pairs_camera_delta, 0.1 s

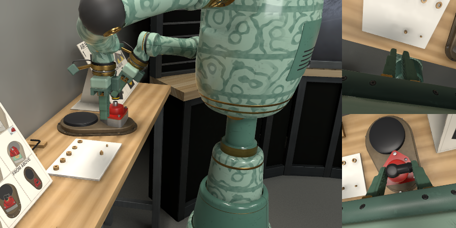R -191 -81 1348, -57 73 38, 15 -36 92, 48. L -193 0 1105, -4 93 36, 10 -35 93, 12. Base. Camera 1422, 4 -93 -37

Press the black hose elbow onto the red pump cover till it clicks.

R: position x=-1 y=+9 z=+3 rotation rx=-0.3 ry=-0.2 rz=+0.4 grip=-10 | L: position x=+1 y=+0 z=+0 | base forward=+0 left=+0 turn_left=+0.0
